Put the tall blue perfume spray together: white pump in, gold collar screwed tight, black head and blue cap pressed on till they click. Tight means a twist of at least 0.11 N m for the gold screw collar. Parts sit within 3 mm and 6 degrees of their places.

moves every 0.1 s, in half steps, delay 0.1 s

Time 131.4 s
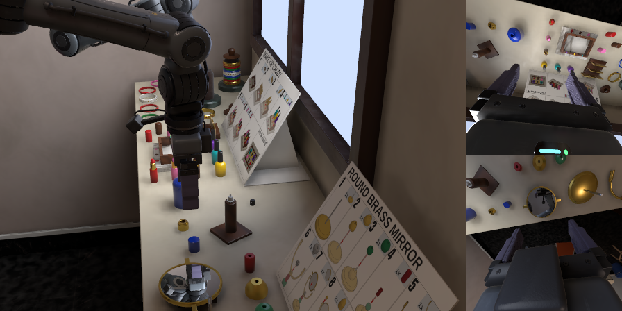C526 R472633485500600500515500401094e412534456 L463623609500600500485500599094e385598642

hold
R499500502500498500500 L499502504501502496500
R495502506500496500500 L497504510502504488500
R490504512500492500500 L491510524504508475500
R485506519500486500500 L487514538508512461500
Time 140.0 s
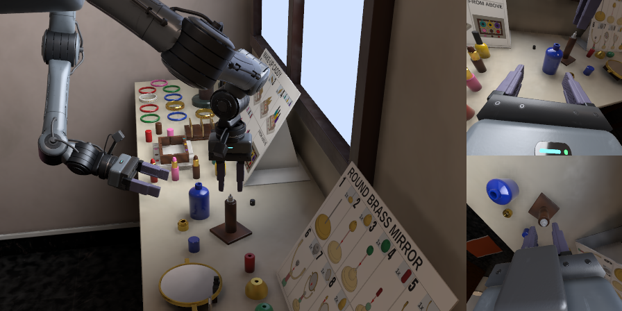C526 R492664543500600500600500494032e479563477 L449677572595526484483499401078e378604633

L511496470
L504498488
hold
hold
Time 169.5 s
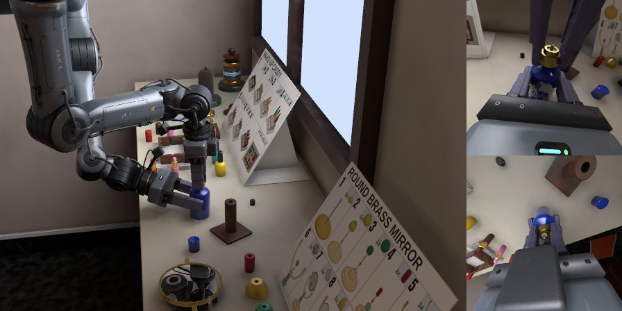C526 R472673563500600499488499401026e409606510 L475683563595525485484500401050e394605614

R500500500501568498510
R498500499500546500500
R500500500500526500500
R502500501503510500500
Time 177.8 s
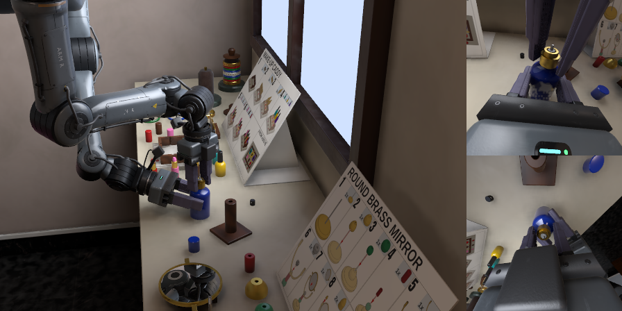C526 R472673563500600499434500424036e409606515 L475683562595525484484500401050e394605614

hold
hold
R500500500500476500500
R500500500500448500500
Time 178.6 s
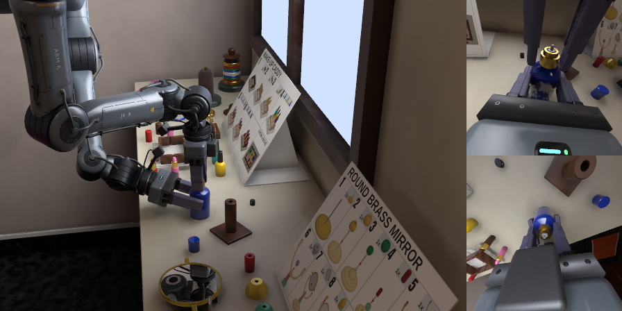C526 R472673563500600499496499400036e408606510 L475683562595526484484500401050e394605614

R500500500500394500500
R500500500502394501500
R500500500502394501500
R500500500500392500500
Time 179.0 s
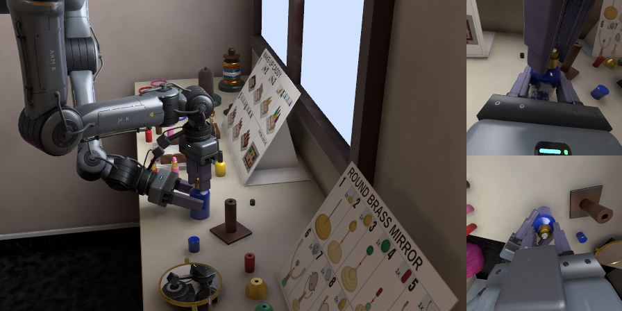C526 R472673563500600500570500429036e406606505 L475683562595526484484500401050e394605614

R500500500500392500500
R500500500502394501500
R500500500502394501500
R500500500501394498500
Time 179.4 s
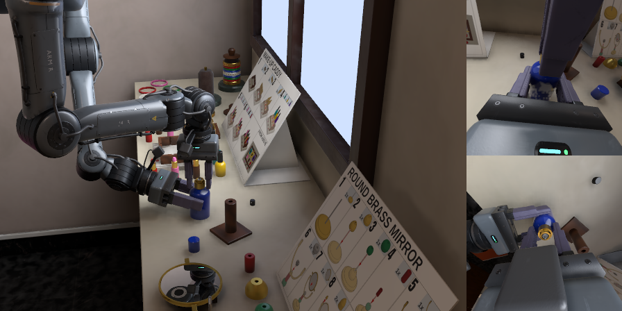C526 R472673563500600500600500493036e406606503 L475683562595525484484500401050e394605614

R502498501501394498500
R500500500500394500500
R500500500500394500500
R500500500500392500500
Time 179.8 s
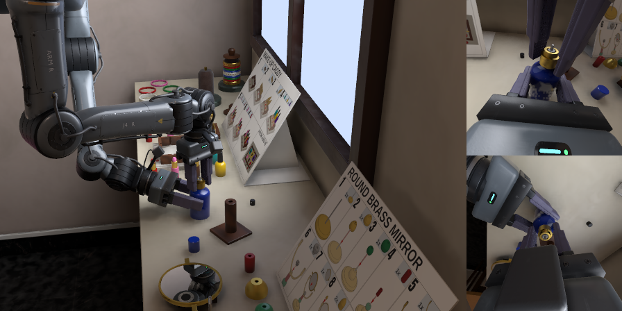C526 R472673563500600500566500575036e407606502 L475683563595525484484500401050e394605614

R502500501500394500500e508502506
R502500501500394500500
R497500500500392500500
R500500500500394500500
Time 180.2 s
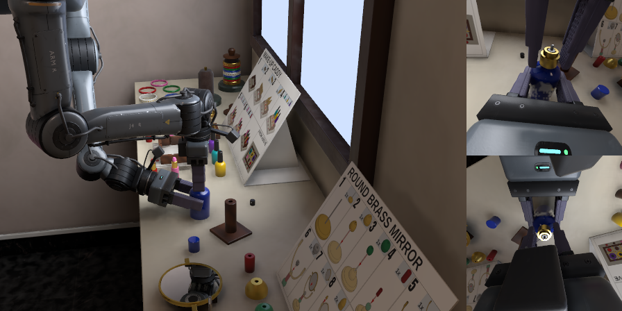C526 R472673563500600500489500599036e410606503 L475683563595526484484500401050e394605615

R503500500499394502500
R500500500499394502500
R499500502500394500500
R500500500500392500500
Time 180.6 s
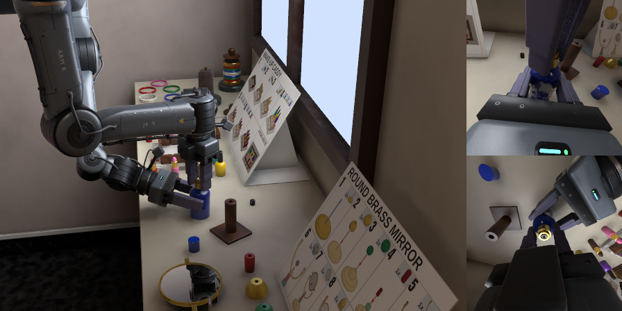C526 R472673563500600500420500560036e416606504 L475683563595526484484500401050e394605615

R501500498499394502500e547492496
R500500500500396503500
R499500502502412501500
R501500498500432500464e541490484
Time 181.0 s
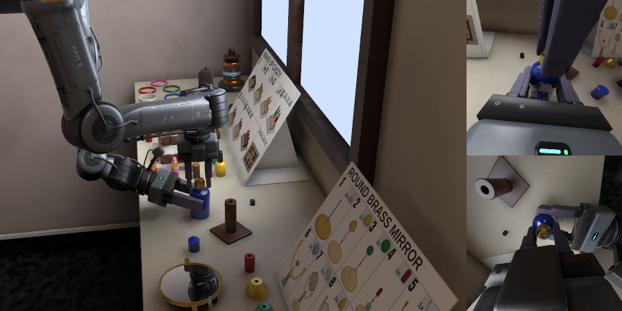C526 R472673563500600500401500484036e427604502 L475683563595525484484500401050e394605614

R501502498499456502500
R499502502500476500500
R500500500500490500500e513496493
hold
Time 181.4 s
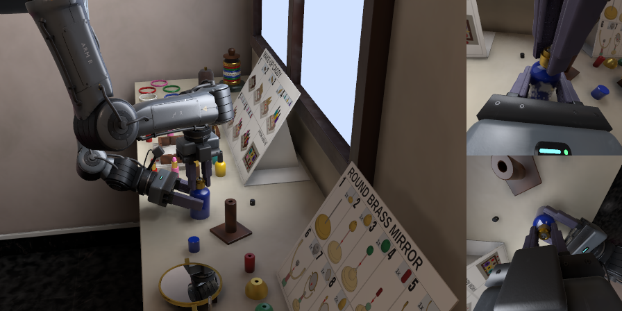C526 R472673563500600500410500456026e434603499 L475683563595525484484500401050e394605614

hold
R499500502500500500500
hold
hold
